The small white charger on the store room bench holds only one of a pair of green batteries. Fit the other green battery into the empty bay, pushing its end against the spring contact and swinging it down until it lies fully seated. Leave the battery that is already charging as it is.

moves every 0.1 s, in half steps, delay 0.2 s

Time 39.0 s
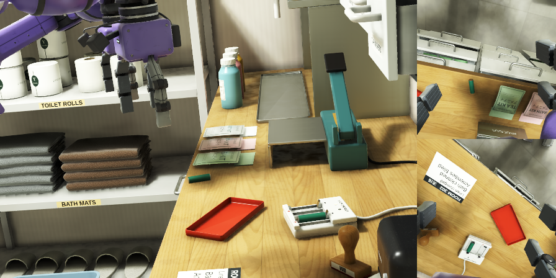C516 R465570529500600500466500594128e389509492 L439584644500600500466500594128e394536714

hold
L495500509
L483500524
L470500542
L459500561
L451500570
L451500570
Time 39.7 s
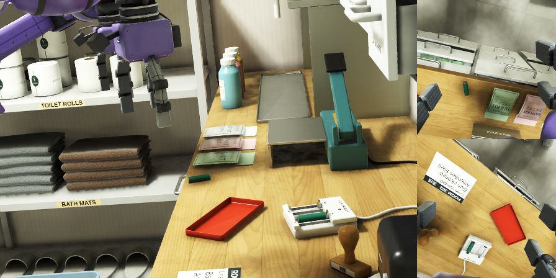C516 R465570529500600500466500594128e389509492 L434584651500600500466500594128e389537719

L455500568
L456500566
L463500553e435496527
L475500536e456494515
L487500519
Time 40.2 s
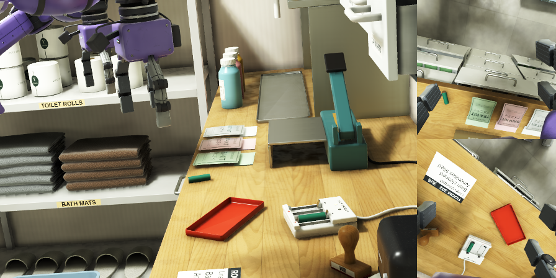C516 R465570529500600500466500594128e389510492 L421584670501600500466501594128e368538731

hold
L501500502
hold
R500500500500500500482
R500508500500498500500
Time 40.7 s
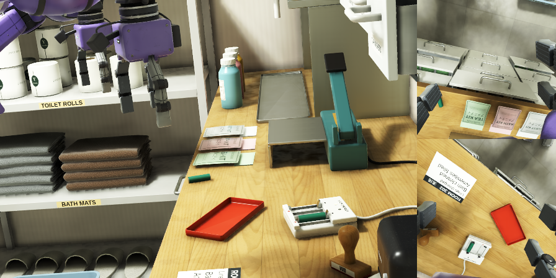C516 R465570529500600500466500594128e389509492 L419584673500600500466500594128e362537734

R500522500500492500463
R500546500500484500500
R500570503500474500460
R502588512500464500460
R503596523500456500460
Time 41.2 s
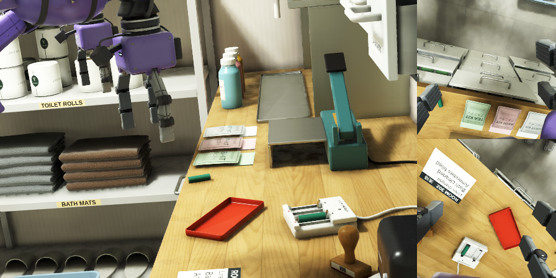C516 R465578529500600500458500591107e390511491 L419584673500600500466500594128e362537734

R504590540500450500479
R506576562500442500476
R509560581502436499500
R512548591502432499500
R511536596500428500500
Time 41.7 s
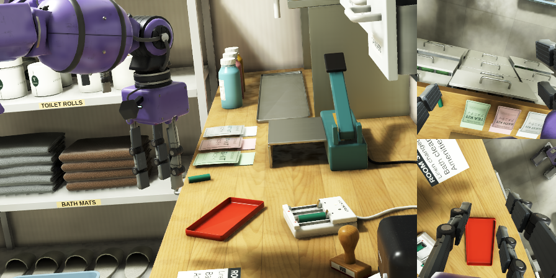C516 R466601540500600499421500561038e401524486 L419584673500600500466500594128e362537734

R512528601500424500500e604656537
R513524605500420500500e594614562
R512520606500418500500e584582571
R510518605502418499500e572546576
R511518602500418500500e563518575
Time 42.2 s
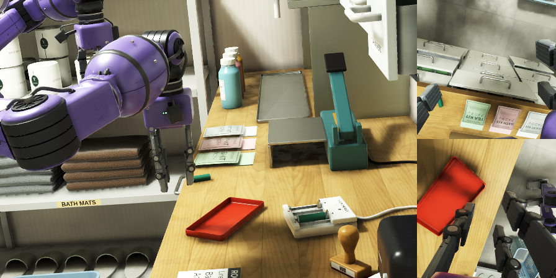C516 R469609564500600500400500501036e427562493 L419584673500600500466500594128e362537734

R513512602502418499500e558510581
R509518603501420502500e553508581
R511516602503422500500e547508583
R511516602502424499500e541516585
R511518602502430499500e537516593
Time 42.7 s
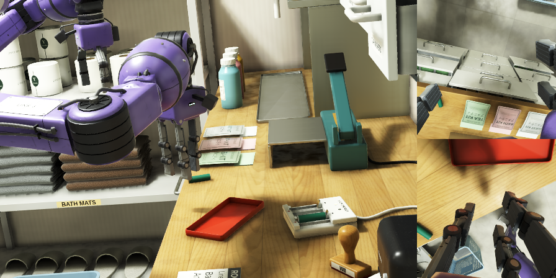C516 R472614595499600499434499425036e445570515 L419584673500600500466500594128e362537734

R512518604502436499500e531498589
R511522599503442500500e525496585
R510522592503448500500
R509526578502456499500
R509524562502464499500
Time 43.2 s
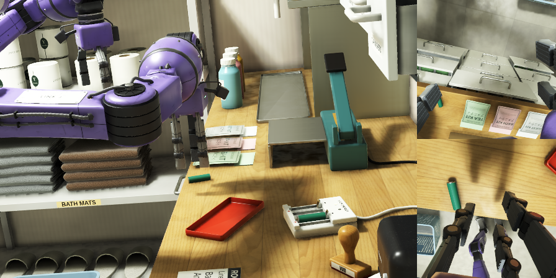C516 R475619623499600499490499400036e455571541 L419584673500600500466500594128e362537734

R504524540503472500500
R504520520503482500500
R501512507502492499500
hold
hold
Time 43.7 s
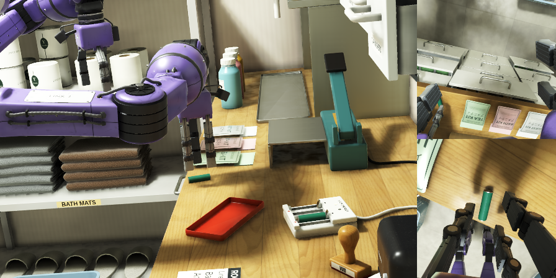C516 R477625636500600500518500402036e457574555 L419584673500600500466500594128e362538734

hold
hold
R500504500
R498516501
R496528501
R497534500
